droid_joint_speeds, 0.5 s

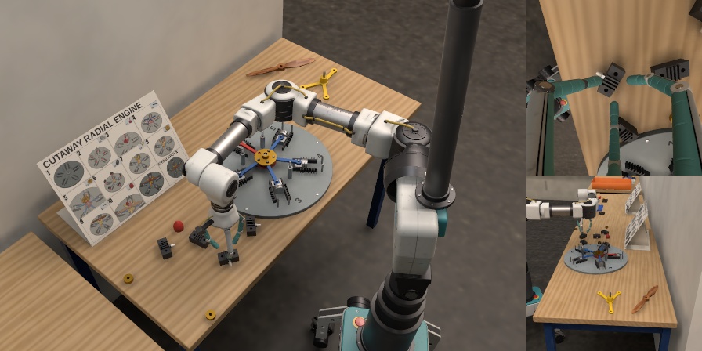R joints 96 24 -88 92 -91 92 -48, 528 8 54, 0 0 -100, 43 -90 0, 45, tips 0 -28 200, 25 14 199, -25 14 199. Torso joints 252. Base. Camera 273 819 1346, 12 -64 -76, -99 -17 -1

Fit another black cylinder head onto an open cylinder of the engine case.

[-0.05, 0.01, -0.03, 0.00, -0.04, -0.04, 0.00, 0.74, 0.000, 0.000, 0.000, 0.000, 0.000, 0.000, 0.000, 0.000, 0.000, 0.000, 0.000, 0.000, 0.000]
